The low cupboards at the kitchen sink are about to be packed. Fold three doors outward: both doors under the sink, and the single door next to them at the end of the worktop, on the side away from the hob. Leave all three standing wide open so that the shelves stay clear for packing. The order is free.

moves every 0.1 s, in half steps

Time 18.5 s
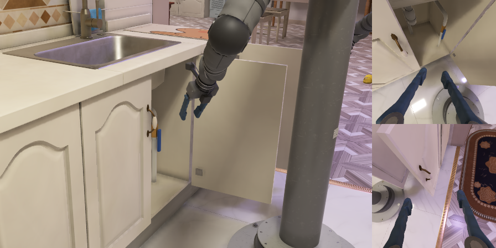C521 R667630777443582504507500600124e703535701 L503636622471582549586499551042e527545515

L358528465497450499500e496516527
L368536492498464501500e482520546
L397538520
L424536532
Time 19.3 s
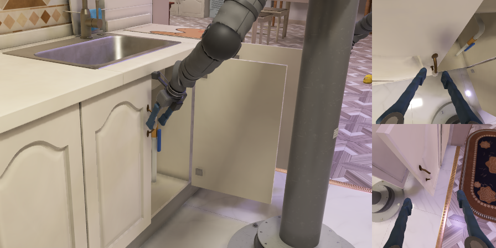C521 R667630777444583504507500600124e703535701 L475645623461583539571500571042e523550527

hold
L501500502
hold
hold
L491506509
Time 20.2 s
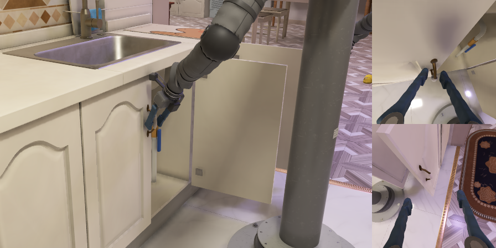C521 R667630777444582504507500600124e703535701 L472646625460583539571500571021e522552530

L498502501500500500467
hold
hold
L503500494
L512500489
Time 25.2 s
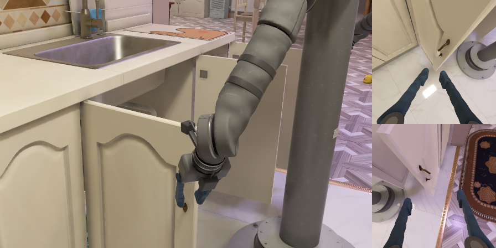C521 R667630777444582504507500600124e703535701 L506633473482584551594500533041e554516481

L507478480500500500540
L504490491500500500540
L501498497500500500540
L500500500500500500540
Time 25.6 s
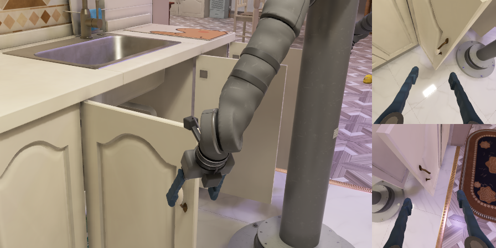C521 R667630777444582504507500600124e703535701 L507630470482584551594500533099e554514480

L500500500500500500525
hold
hold
hold
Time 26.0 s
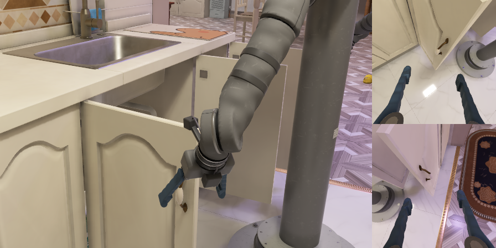C521 R667630777444582504507500600124e703535701 L507630470482584551594500533124e554514480

hold
hold
hold
hold
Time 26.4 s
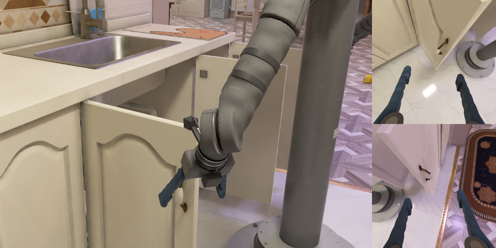C521 R667630777444582504507500600124e703535701 L507630470482584551594500533124e554514480

hold
hold
hold
hold
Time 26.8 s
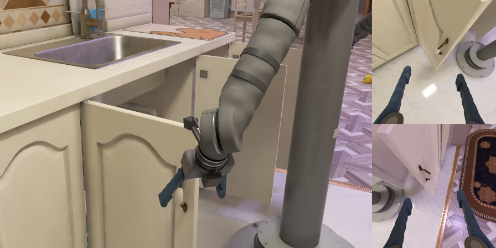C521 R667630777444582504507500600124e703535701 L507630470482584551594500533124e554514480

done
